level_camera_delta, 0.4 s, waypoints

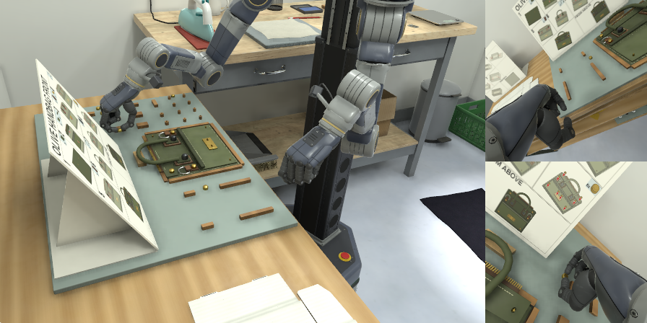R -321 613 1065, -3 100 -1, -87 -3 -48, 1, tips 17 34 106, 18 56 108, 7 44 63, -10 42 56, -22 42 51. L 149 570 793, 1 100 0, 87 -1 49, 6, tips 18 -31 107, 18 -62 108, 7 -44 74, -9 -40 66, -21 -39 60. Base. Camera 640, 2 55 84, 100 -4 0

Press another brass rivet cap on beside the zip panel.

R582497491502457497499t501513492i503487492m500501499r500502499l500500499 L500500500t500500500i501501500m500500499r500500499l500500499 B500500500
